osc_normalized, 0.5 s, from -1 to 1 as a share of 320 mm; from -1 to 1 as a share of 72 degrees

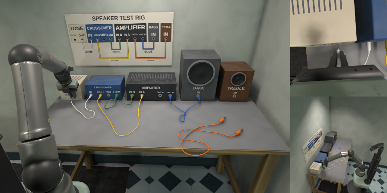R 649 134 850, 34 -1 -94, -3 -100 0, 10. Base. Camera -379 -356 1431, 87 5 -49, 4 -100 -3

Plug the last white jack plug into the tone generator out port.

[0.058, -0.001, 0.001, 0.000, 0.000, 0.000, 1.00, 0.000, 0.000, 0.000]
